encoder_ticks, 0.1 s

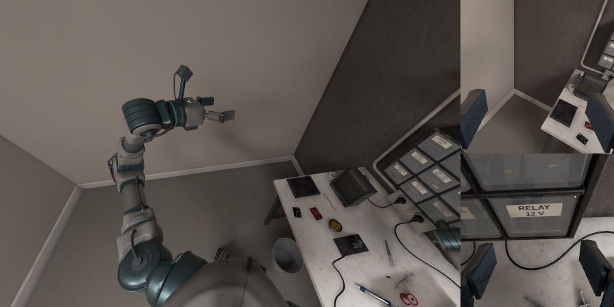R joints 42 84 -43 93 -147 70 77, 495 -711 265, 43 -69 -58, -85 -52 -2, 84. L joints 88 53 -25 125 -102 83 40, 439 192 644, 82 -51 -26, -51 -86 7, 96. Torso joints 406. Base. Camera 70 25 906, 60 24 -76, 36 -93 0
2531,2999,1559,3110,375,2841,2930,84,3047,2653,1768,3466,892,2988,2498,96,406,0,0,2048

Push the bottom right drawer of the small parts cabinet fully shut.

2537,3045,1574,3207,393,2900,2960,84,3046,2654,1768,3465,892,2987,2497,96,406,0,0,2048
